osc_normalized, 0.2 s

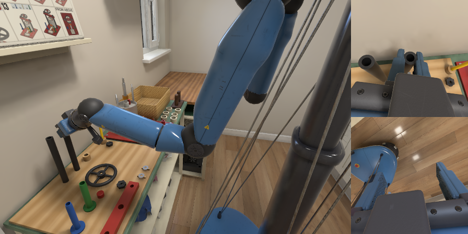R 323 -467 142, 0 0 -100, 0 -100 0, 94. L 652 358 198, 82 5 -57, 6 -100 0, 20. Base. Camera 10 621 557, 46 -75 -47, -85 -53 1

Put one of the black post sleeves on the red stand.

[0.000, 0.000, 0.000, 0.000, 0.000, 0.000, -1.00, -0.003, -0.004, 0.011, 0.000, 0.000, 0.000, 0.99, 0.000, 0.000, 0.000]
